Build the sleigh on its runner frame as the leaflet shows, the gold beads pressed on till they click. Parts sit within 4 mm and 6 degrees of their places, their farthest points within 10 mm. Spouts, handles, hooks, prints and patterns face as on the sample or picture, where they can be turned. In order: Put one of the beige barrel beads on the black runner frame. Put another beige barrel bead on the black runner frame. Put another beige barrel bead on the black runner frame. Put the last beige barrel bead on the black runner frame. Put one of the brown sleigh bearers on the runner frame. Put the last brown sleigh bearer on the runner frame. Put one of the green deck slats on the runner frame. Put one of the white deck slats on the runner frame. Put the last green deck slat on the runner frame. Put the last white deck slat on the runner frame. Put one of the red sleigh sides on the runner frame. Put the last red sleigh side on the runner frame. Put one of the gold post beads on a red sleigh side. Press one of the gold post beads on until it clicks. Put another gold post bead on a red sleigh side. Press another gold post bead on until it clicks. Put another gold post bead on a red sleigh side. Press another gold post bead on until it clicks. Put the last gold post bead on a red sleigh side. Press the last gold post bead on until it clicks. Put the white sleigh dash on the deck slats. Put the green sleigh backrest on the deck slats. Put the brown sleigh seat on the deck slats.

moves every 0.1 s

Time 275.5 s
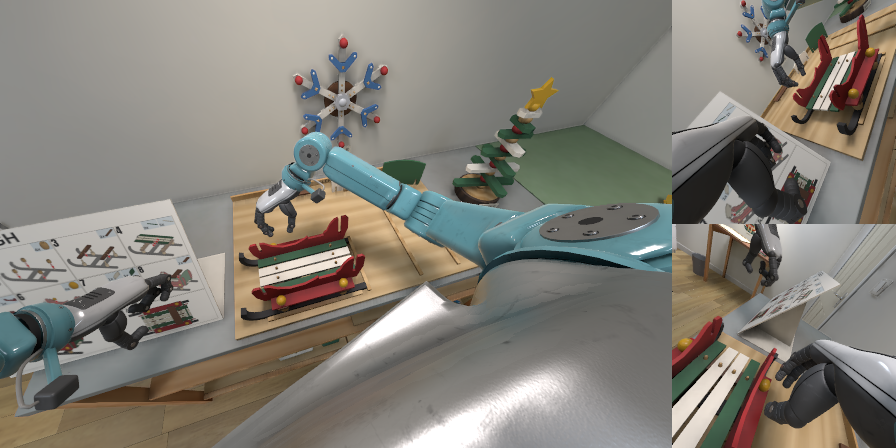C552 R466614336502599484401501488034t515523624i524571625m506571625e550587321 L417605280500600500481500402027t516482607i516424608m506457574e376553193 E465552

R536517525490494499500i500501500
R534522524490494498500
R528528519492495498500
R520531514494496499500
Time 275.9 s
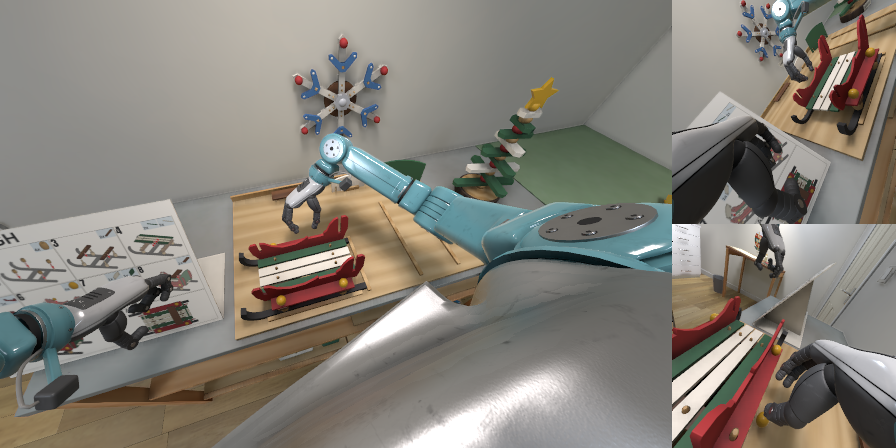C552 R480624344506596471402500480035t515522624i524572625m506571625e555585322 L417605280500600500481500402027t516482607i516424608m506457574e376553193 E465552

R511529507497498499500
R503523503
R500514500
R500505500
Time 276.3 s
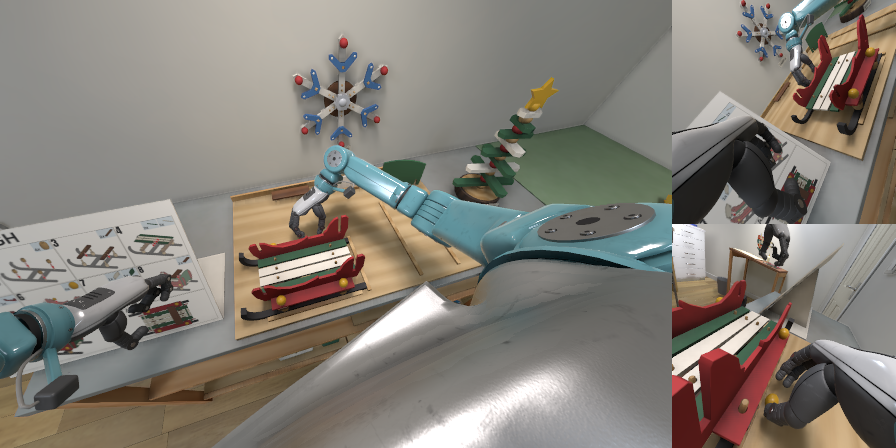C552 R481632345507595469402500479035t515522624i524572625m506571625e553586321 L417605280500600500481500402027t516482607i516424608m506457574e376553193 E465552

hold
hold
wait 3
R500505501
R499510501500499500500
